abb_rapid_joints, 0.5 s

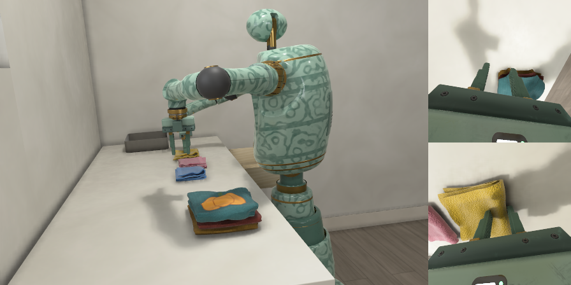R joints 78 35 -92 50 125 -87 18, 570 -308 822, -9 21 -97, 31 -92 -23, 32. L joints 108 73 -107 129 -123 100 -53, 369 316 980, 0 0 -100, -97 -23 0, 41. Torso joints 333. Base. Camera -66 1510 1282, 25 -94 -22, -97 -24 -6
T_ROB_R: MoveAbsJ [78.1,35.3,-91.6,50.2,125.0,-86.6,18.2], vmax, fine, tool0;
T_ROB_R: g_MoveTo 31.8;
T_ROB_L: MoveAbsJ [107.8,73.4,-106.9,128.5,-122.5,99.7,-52.6], vmax, fine, tool0;
T_ROB_L: g_MoveTo 41.1;
Set_torso [332.9];
Set_base [0.0,0.0,0.0];

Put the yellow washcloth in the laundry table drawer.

T_ROB_R: MoveAbsJ [77.9,35.2,-91.7,51.1,124.6,-86.1,18.9], vmax, fine, tool0;
T_ROB_R: g_MoveTo 17.0;
T_ROB_L: MoveAbsJ [107.8,73.4,-106.9,128.5,-122.5,99.8,-52.6], vmax, fine, tool0;
Set_base [-0.1,0.0,0.0];
